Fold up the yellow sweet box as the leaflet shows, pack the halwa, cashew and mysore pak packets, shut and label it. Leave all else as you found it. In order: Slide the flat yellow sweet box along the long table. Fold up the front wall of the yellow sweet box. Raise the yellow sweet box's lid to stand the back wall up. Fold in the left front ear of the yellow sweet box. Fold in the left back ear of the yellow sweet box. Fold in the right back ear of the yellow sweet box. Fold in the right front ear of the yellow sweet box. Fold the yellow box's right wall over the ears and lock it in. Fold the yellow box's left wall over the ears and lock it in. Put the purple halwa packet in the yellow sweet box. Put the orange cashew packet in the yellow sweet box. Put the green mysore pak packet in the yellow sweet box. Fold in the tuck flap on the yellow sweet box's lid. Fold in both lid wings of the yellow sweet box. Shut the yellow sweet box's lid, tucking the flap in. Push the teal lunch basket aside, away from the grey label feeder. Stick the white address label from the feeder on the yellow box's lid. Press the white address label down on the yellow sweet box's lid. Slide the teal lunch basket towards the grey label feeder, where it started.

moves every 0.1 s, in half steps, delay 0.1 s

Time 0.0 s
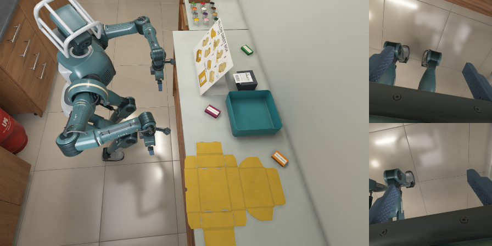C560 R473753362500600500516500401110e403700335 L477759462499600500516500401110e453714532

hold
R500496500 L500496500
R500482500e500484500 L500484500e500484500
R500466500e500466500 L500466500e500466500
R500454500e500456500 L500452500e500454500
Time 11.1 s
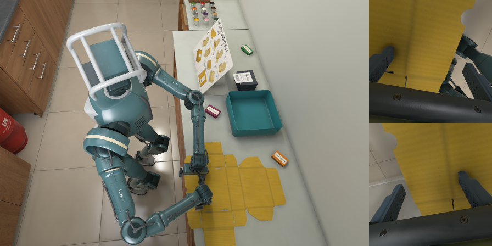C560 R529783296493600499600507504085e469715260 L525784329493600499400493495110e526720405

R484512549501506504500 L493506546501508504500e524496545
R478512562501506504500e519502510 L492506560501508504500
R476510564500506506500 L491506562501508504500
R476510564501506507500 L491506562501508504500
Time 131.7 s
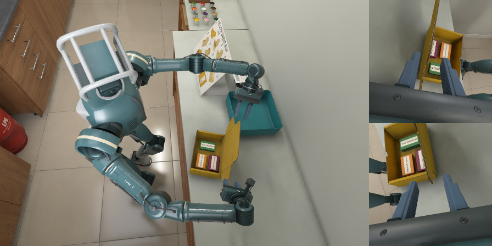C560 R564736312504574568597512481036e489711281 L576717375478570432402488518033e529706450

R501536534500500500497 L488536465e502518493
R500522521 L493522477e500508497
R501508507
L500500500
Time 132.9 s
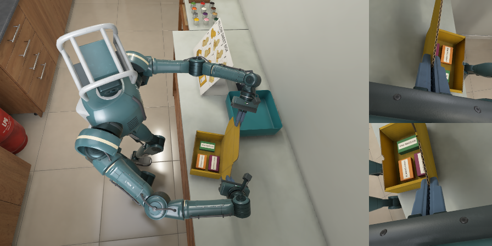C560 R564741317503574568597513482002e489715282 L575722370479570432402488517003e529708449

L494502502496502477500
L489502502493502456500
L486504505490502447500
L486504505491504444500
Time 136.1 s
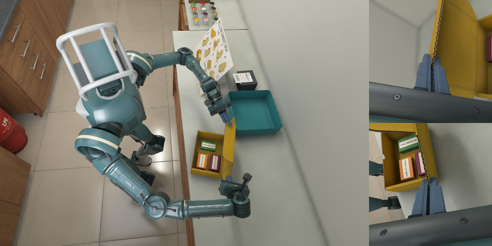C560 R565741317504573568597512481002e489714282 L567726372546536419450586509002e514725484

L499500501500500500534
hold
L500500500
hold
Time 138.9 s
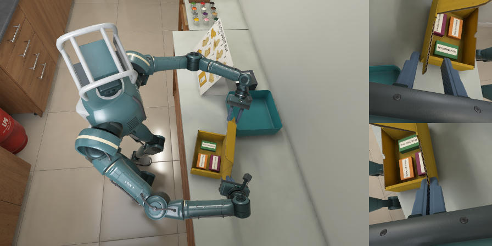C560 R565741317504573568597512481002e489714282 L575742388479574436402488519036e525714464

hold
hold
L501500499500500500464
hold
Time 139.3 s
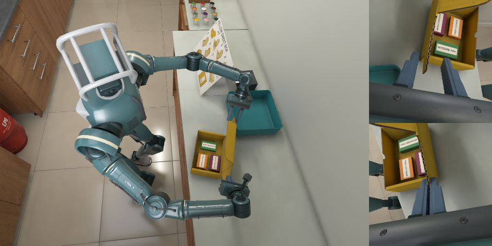C560 R565741317504573568597512481002e489714282 L576742388479574436403488519034e525714464

hold
hold
hold
hold
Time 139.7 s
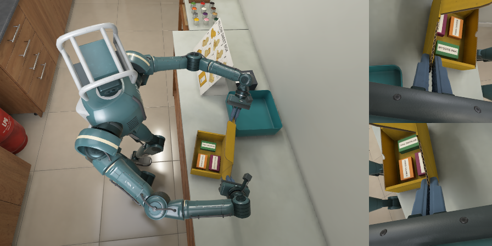C560 R565741317504574568597512481002e489714282 L576742388479574436402488519003e525714464

R500502500497504500500 L499500499500496500500
R497502500496520501500 L496498498501480499500
R496500501494536500500e455510452 L492498499504464499500
R494500505493546501500 L490498498504456499500
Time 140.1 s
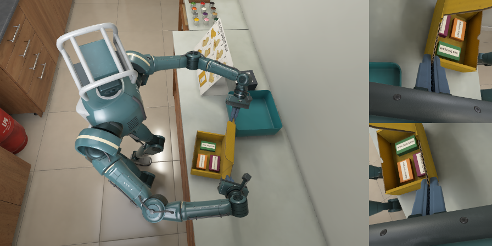C560 R564741317512575565594512468002e484716276 L575742388488575435401488505002e523715469

R494500505493548501500 L492498497504454499500
R495502507493548501500 L492496494504454499500
R497502508493546501500 L492496494504454499500
R497502508491546502500 L493496493504454499500
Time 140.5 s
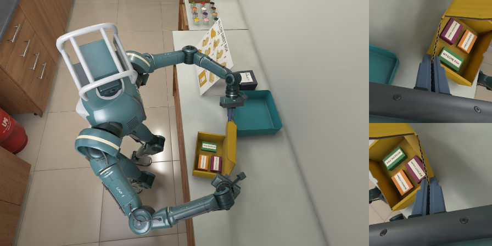C560 R562740318533577555578510438002e475717268 L573741387511577438405490471002e519714478

R498502510493548504500 L494498490504454499500
R499502511491548502500 L495496488504454499500e500476506
R499502511491548502500e498482494 L495496488504454499500e503476495
R501502513493546504500e507482502 L497496487504454499500
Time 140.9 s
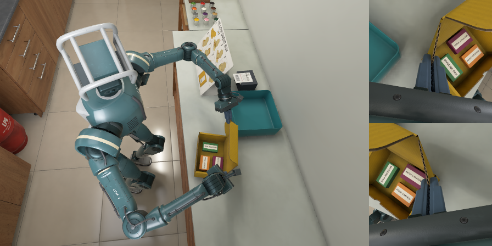C560 R562740321549579537552508415002e471715265 L571741385531580448420492440002e519710479

R502502511493546504500e515484508 L497498487504454499500
R503502513491548502500 L498498486504452499500
R506502513491548502500 L500498484504452499500
R506502513493546504500 L501500483504454499500
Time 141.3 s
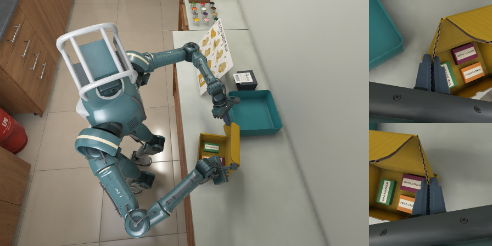C560 R562740325557581516520505402002e475712268 L571741382547581465446496416002e523707472

R508502512493546504500 L501500483504454499500
R509502513491548502500 L501500483504454499500
R506502513492548499500 L500500484504454496500
R498506513494542490500 L494504487501460486500
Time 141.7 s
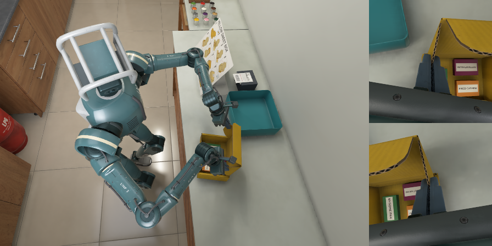C560 R563740329559580490483501402002e484711276 L571741378558581489481500402002e527706459

R488512511492534475500e513506515 L482510492496468474500e506500471
R477518507491520465500e493520495 L470518500494482463500
R469524504488508460500e480530483 L466524506493494458500
R462528502488502457500 L463528509491498457500
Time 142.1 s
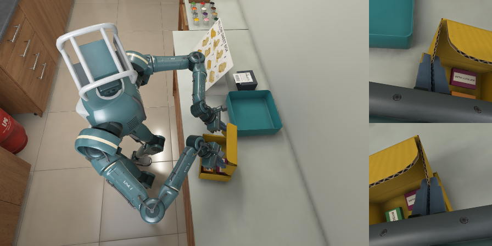C560 R559743331574564480472503404002e483715275 L565744377577564492490499400002e527708457

R460532503487502458500 L463532509491498457500
R464538502487502458500 L465538509491498457500
R467544502488502457500 L465544509490498458500
R470548502487502458500 L470550508490498458500e496548480
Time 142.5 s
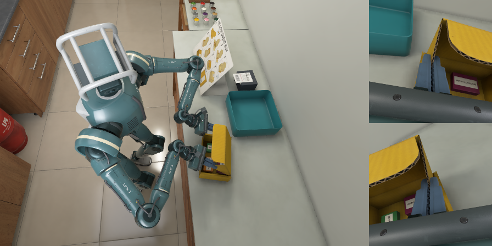C560 R551750332592533478474508404002e478726273 L558750379594533489489496401002e527717456

R476546503488502462500 L474550507489500464500
R487532501491502478500 L484534503493500480500
hold
L497512503
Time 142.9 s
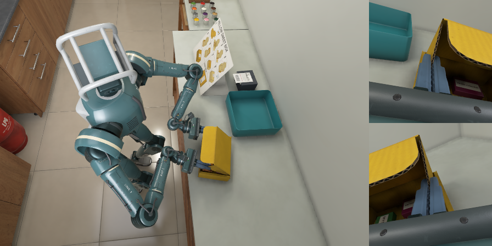C560 R547756333596513477475510404002e475733275 L554756379599512488489493401002e526724452

hold
R500500500500500500500
hold
L499510501
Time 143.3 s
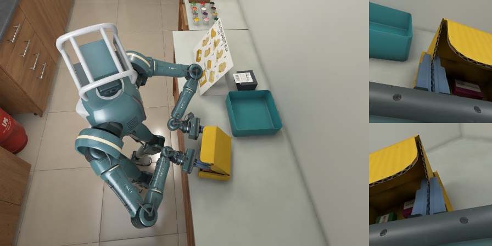C560 R546755333597513477476510403002e475733274 L554756380599512488489493401002e526724453

R504502499
R500500500500500500500
hold
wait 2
R503500500500500500516
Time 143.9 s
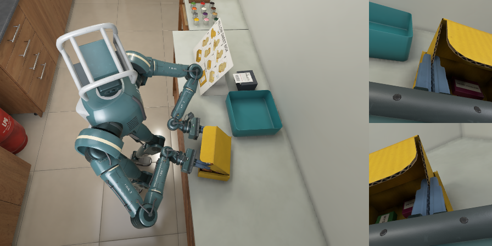C560 R546755333597513478476510403001e475733274 L554756380599512488489493401002e526724453

hold
hold
hold
hold
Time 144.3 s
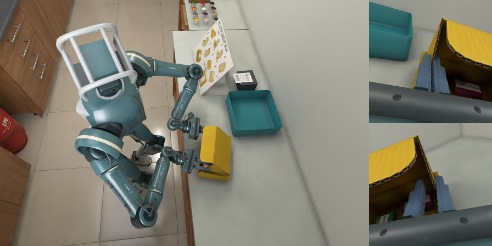C560 R546755333597512478476510403018e475733274 L554756380599512488489493401002e526724453

R481500503497504505500
R453498510495504507500
R438492526e506512513
R438486542
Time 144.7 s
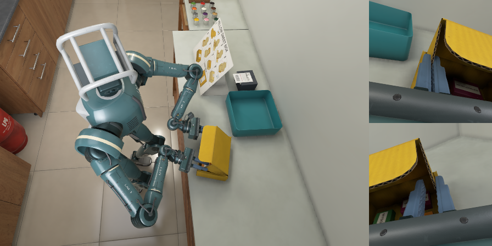C560 R540755334596515476474507404018e475735275 L554756380598512488488492401002e526724453

R448478556501500501500
R458474561501498504500e524536548
R485466559499490514500e522520537
R518456556497478527500e527484519
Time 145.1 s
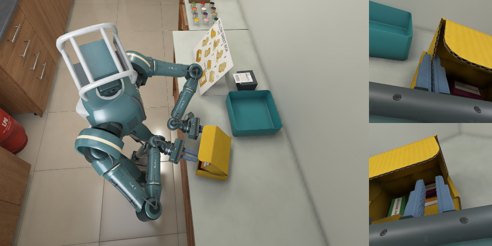C560 R530750346596518477476507403017e480740284 L554756380598512488488492401002e526724453

R535446552496470535500e532454503
R531444544496466538500e528444499
R524452533498472531500e520450493
R519466515500480521500
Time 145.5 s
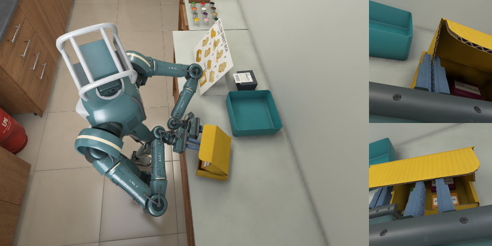C560 R535739356591540497496500400018e486730284 L554756380598512488489492401002e526724453

R530492503499490511500
R548520500
R545528500
R525518502
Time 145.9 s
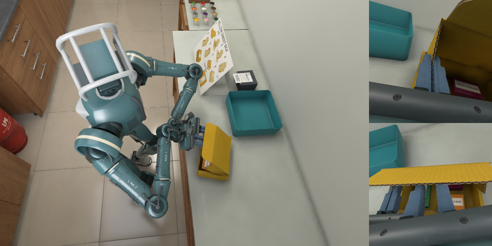C560 R542738357588547502502499400018e486729284 L555756380599512490490493401002e526724453

hold
hold
hold
L500500500500500500500
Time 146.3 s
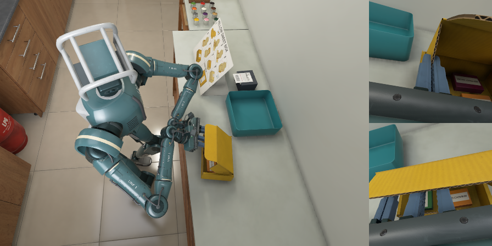C560 R544740357588547502503500400018e486730284 L554756380599512489490493401002e526724453

hold
hold
hold
hold
R500500500500498500482 L500502500499500499516
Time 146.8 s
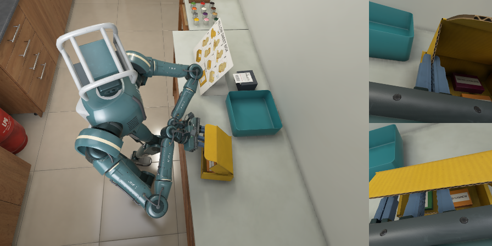C560 R544740357588547502503500400017e486730284 L554756380599512489490494401002e526724452

hold
hold
hold
hold
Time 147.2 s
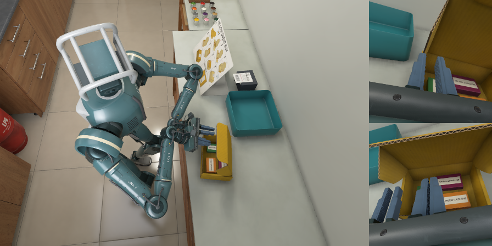C560 R544740357588547503503500400000e486729283 L554756380599512489490493401018e526724452

hold
L481500503500502506500
L444498509e499508501
L435494529502504506500e498500513
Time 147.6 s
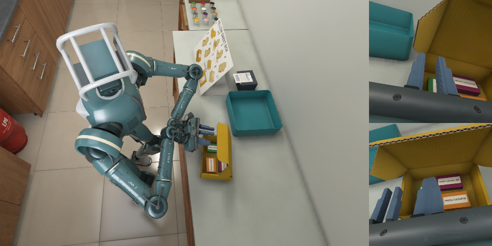C560 R544740357588547503503500400000e486729283 L549756381598514488489493401018e525725453

L464492559510510505500e495476563
L510492571518520508500e485444604
L546494555528530513500e476416620
L567494534534538518500e464404613
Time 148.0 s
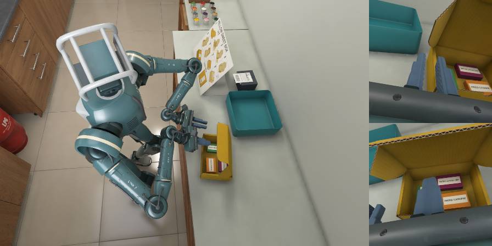C560 R544740357588547503504500400000e486729283 L547754392596521479479501402018e523714471

Re500502500 L575496524539542519500e456402598
R500502500 L578496522540542521500
R500506503 L580496520540544521500e457430557
R498510504 L572498511538544522500e471444531
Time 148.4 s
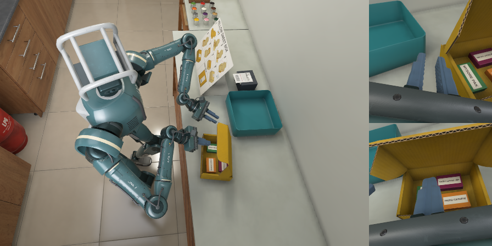C560 R544740357588547503503500400000e486730283 L563753398582542462449523417018e513696488

R498510504 L561500494537542521500e498448489
R500508503 L550500475533540519500e517438456
R500506503 L535500467526532514500e522430438
R500506503 L525502467521526511500e520428426
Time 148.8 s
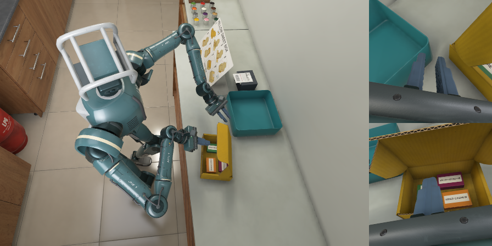C560 R544742358588547503503500400000e486731284 L576753396562563453424532443018e515683481

R500506503 L519504470521522511500e515426414
L520502471521520511500e511432410
R499504501 L520500474518518508500e509456425
R499504501 L520500477517516507500e512494457
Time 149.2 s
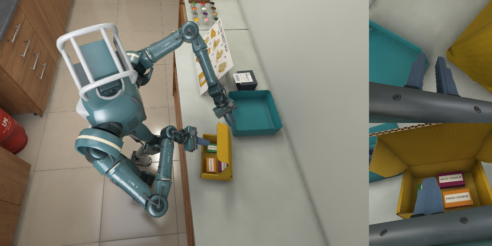C560 R544743359588547503503500400000e486731284 L581754389549574454414533461018e518670464

R500504503 L515502478515516508500
R500504503 L514504477515518508500
L517504477516518509500e523550490
R500502500 L526502469525526513500e530560465
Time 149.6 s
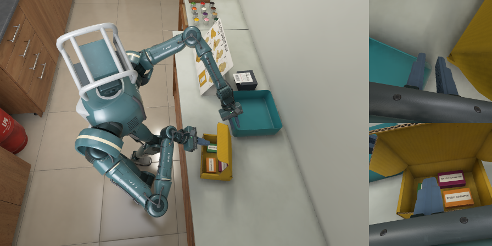C560 R544744359588547503503500400000e486732285 L585754384540581458408532475018e522678461

L534504457533534516500
L521514436530534516500
L500524422523528514500
L488530417519520512500
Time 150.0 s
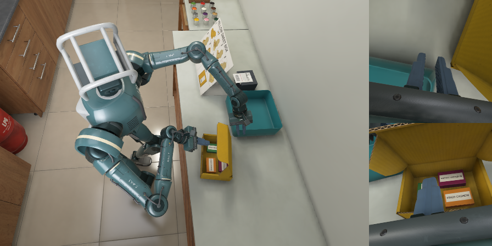C560 R544744359588547503503500400000e486732285 L589756373521593469403523503018e528689441

L484534418516516509500
L484544437511512506500
L485552462506508500500e493530450
L490552485
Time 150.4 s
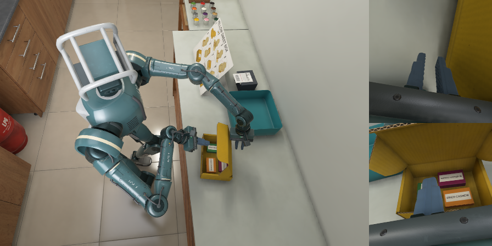C560 R544744359588547503503500400000e486732285 L586764358511597476402515516018e526698422

L492548497500500494500
L496532501
hold
hold
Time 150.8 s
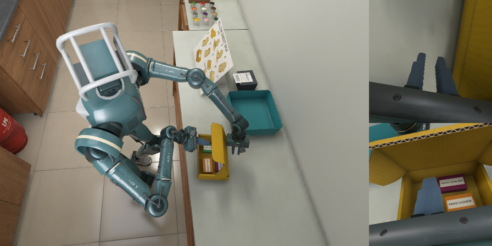C560 R544744359588547503503500400000e486732285 L584772357513596476403517517018e527700422

hold
R493494480498494504536 L505480530496484514518
R484488458498486507500 L509460559493470528500
R482484449498484507500 L513446574489472526500
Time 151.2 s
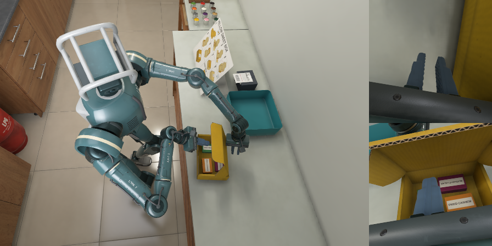C560 R543743356587548505506499400006e482730279 L585770361508597476401510509023e527699426

R483486448495484507500 L508448576485482519500e508472578
R486486448495482507500 L507448580482488510500e504466595
R487486450497482508500 L504450580483490505500e498470600
R492482449497482508500 L495450579483486502500e486468611
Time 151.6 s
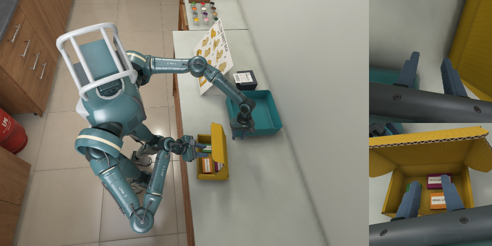C560 R539740345584553515519497402036e469723266 L586759377500594466400499495036e528693446

R496482447495482507500 L485452580483482499500
R506482449495484507500 L473456578483474496500
R513482451497484508500 L460458573483468493500
R518480452497482508500 L452460567485464492500
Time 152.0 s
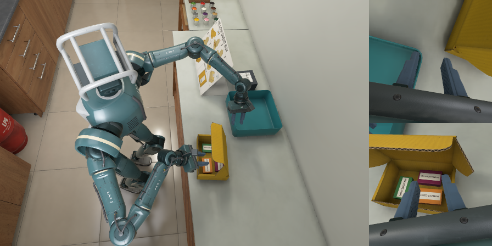C560 R539736335578558523532495405036e457715258 L583748394509589455402499479036e521686472

R518480452497482508500 L444460555485462492500e433464599
R518480452497482508500 L434458522486462491500
R518482452495484507500 L424456490485464489500e447468552
R518482452495484507500 L421456474487464488500e461486540
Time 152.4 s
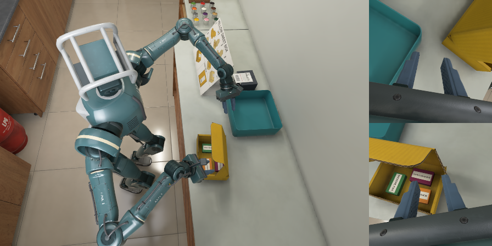C560 R543732324571563531544495410036e451711255 L570739403529582451412503452036e507678489

R520482453497482508500 L422456473487462488500e470488527
R518482454497482508500 L424454471485462486500e477474510
R517482456495484507500 L428456473487464488500
R510488472496490504500 L456472483491476492500
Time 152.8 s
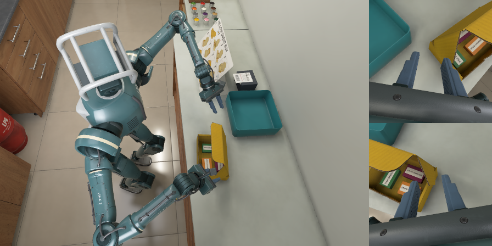C560 R548728314563567538555495417036e451709255 L553730397550573454429505430036e502674492

R503498492499496501500
hold
hold
R499500499 L500500500
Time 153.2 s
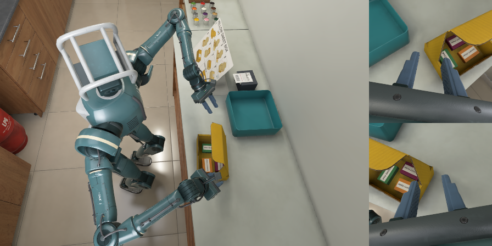C560 R549727312561569539558494419036e451708255 L550727396555571456434505425036e502673492

hold
R497512503499500493500 L495512497500498494500
R490532509498500480500 L488534489498494480500
R482546516499500472500 L481550485498492470500
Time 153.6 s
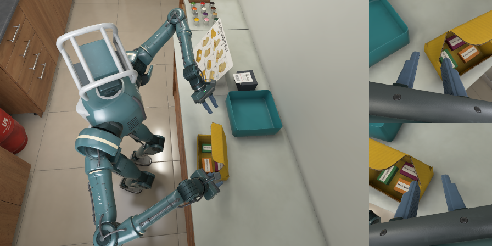C560 R548730312566565538557490419036e448710254 L549731395560567457436509424036e504675491

R479548519498500467500 L478550482496490466500
R488546519498500470500 L487546479495490467500
R502544520499500477500 L499544477495492473500
R517538522499500487500 L514538477497496481500e540534451
